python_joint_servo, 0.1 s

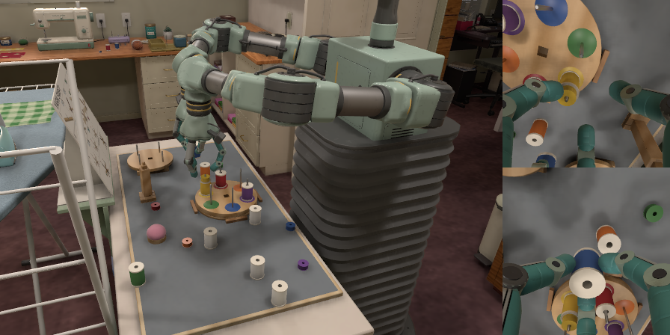R joints 101 33 -100 100 -114 101 53, 503 -151 122, 0 0 -100, -95 30 0, 26, tips 0 -20 146, 19 11 146, -18 11 146. L joints 100 10 -98 84 -113 102 90, 520 -8 132, 2 0 -100, 66 75 1, 49, tips 0 32 146, 28 -16 146, -29 -16 146. Torso joints 369. Base. Camera 723 910 638, -31 -82 -48, -94 34 2
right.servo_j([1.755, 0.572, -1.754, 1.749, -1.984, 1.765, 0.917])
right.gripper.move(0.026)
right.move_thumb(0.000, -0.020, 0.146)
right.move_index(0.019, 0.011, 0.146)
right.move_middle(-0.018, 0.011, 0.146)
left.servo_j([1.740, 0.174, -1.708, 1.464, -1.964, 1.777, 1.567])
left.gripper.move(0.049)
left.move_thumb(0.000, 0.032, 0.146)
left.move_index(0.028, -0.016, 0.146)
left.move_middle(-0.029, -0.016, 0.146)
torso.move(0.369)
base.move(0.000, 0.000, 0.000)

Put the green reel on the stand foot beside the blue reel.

right.servo_j([1.758, 0.469, -1.730, 1.752, -1.972, 1.772, 0.934])
right.gripper.move(0.010)
right.move_thumb(0.000, -0.013, 0.144)
right.move_index(0.011, 0.005, 0.142)
right.move_middle(-0.013, 0.008, 0.144)
left.servo_j([1.743, 0.260, -1.737, 1.392, -1.971, 1.750, 1.457])
left.gripper.move(0.051)
left.move_thumb(0.000, 0.033, 0.146)
left.move_index(0.029, -0.017, 0.146)
left.move_middle(-0.029, -0.017, 0.146)
